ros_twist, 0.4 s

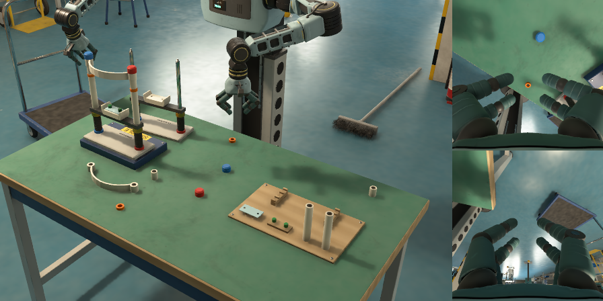R 433 -495 908, -37 -10 -92, 29 -96 -1, 29, tips 18 -23 131, 19 23 131, -19 23 131, -19 -22 131. L 470 289 925, 0 -1 -100, 65 -76 1, 36, tips 19 27 111, 19 -26 111, -19 -26 111, -19 26 111. Base. Camera 1811 1225 1787, -69 -50 -52, -59 81 0

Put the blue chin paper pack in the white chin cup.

right_twist: {linear: {x: 0.000, y: 0.001, z: 0.001}, angular: {x: 0.00, y: 0.00, z: 0.00}}
right_gripper: {position: 0.030}
right_thumb: {thumb_x: 0.000, thumb_y: 0.000, thumb_z: 0.000}
right_index: {index_x: 0.000, index_y: 0.000, index_z: 0.000}
right_middle: {middle_x: 0.000, middle_y: 0.000, middle_z: 0.000}
right_ring: {ring_x: 0.000, ring_y: 0.000, ring_z: 0.000}
left_twist: {linear: {x: 0.005, y: 0.230, z: -0.152}, angular: {x: 0.01, y: 0.00, z: 1.03}}
left_gripper: {position: 0.037}
left_thumb: {thumb_x: 0.000, thumb_y: 0.000, thumb_z: 0.000}
left_index: {index_x: 0.000, index_y: 0.000, index_z: 0.000}
left_middle: {middle_x: 0.000, middle_y: 0.000, middle_z: 0.000}
left_ring: {ring_x: 0.000, ring_y: 0.000, ring_z: 0.000}
cmd_vel: {linear: {x: 0.000, y: 0.000}, angular: {z: 0.000}}
